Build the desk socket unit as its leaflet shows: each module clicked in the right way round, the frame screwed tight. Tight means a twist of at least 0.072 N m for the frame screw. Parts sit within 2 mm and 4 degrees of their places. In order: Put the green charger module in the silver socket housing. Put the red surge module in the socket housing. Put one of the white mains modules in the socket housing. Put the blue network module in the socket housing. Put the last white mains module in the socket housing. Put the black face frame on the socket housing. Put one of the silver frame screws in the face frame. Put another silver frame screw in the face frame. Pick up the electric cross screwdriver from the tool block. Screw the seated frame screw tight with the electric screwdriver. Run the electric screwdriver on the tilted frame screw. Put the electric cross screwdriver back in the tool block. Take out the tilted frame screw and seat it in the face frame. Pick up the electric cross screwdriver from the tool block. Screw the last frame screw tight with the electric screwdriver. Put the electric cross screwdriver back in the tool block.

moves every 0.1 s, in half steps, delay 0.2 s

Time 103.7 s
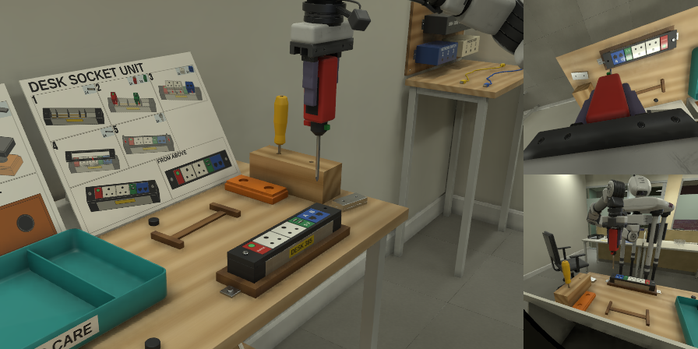C521 R526559499500600500425500434042e612527503

R505500608502604500500
R504506610502606502500
R504512610502606502500
R505516608502602502500
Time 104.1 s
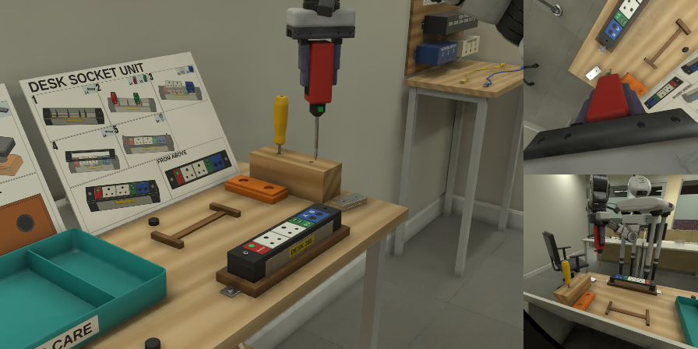C521 R527558520500600500400500498042e611524502

R503520591502588500500
R502524571502568500500
R500520542502540500500
R501516520502520500500
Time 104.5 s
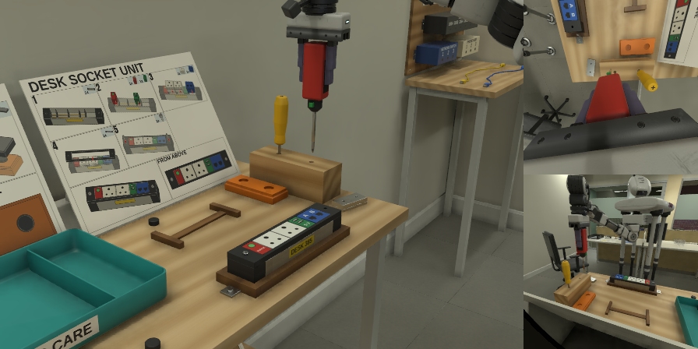C521 R528562538501600500418500557042e607525502

hold
R500502500
hold
hold
